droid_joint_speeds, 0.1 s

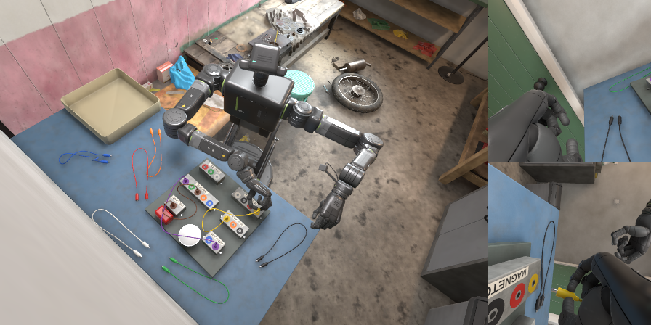R joints 101 4 -89 90 51 -34 -18, 549 248 106, 75 29 -59, -31 95 7, 1, tips 18 34 106, 19 56 108, 7 45 62, -10 43 56, -22 42 51. L joints 106 89 -74 108 86 -52 24, 537 438 191, 37 -20 -91, -93 0 -38, 11, tips 17 -29 106, 18 -65 108, 6 -43 74, -10 -40 66, -22 -39 60. Torso joints 185. Base. Camera 980 225 1103, -52 -10 -85, -40 91 13

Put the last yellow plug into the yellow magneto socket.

[-0.07, 0.00, -0.01, 0.02, -0.11, 0.00, 0.05, 1.00, 0.000, 0.000, 0.000, 0.000, 0.000, 0.000, 0.000, 0.000, 0.000, 0.000, 0.000, 0.000, 0.000, 0.000, 0.000, 0.00, -0.01, 0.00, 0.00, -0.01, 0.00, 0.01, 0.89, 0.000, 0.000, 0.000, 0.000, 0.000, 0.000, 0.000, 0.000, 0.000, 0.000, 0.000, 0.000, 0.000, 0.000, 0.000, 0.000, 0.000, 0.000, 0.00]
